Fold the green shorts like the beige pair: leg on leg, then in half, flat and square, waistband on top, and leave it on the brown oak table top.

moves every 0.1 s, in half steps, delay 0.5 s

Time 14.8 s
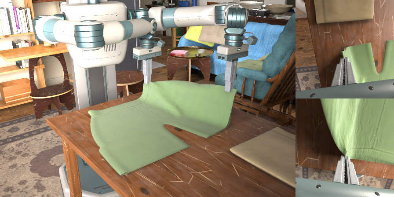C521 R493615605498600505420501440004e443546534 L570600532496600498422496437002e585541618

R463468476502500497500 L437444457
R461470475502500497500 L436446456498504499500
R461470472502500497500 L434446455
R459472471502500497500 L432450454499502497500
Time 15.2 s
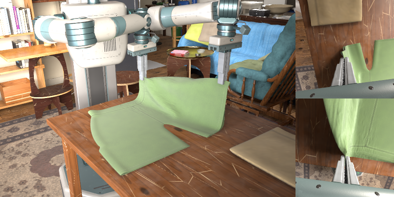C521 R488609601500600507420504440004e436543530 L562590525497600498422496438002e580536610

R461474472502500497500 L434456455498502496500
R463478476 L439462458
R466482478501500498500 L444468461498502496500
R469486482 L450474466
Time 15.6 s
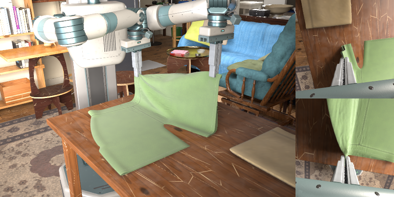C521 R482604596502600508420506440004e428540525 L552581518497600497421496439002e573531601

R473490482501500498500 L456480472497502498500
R476494486 L463486476
R481496489501500498500 L469490482497500498500
R485498494 L476494486
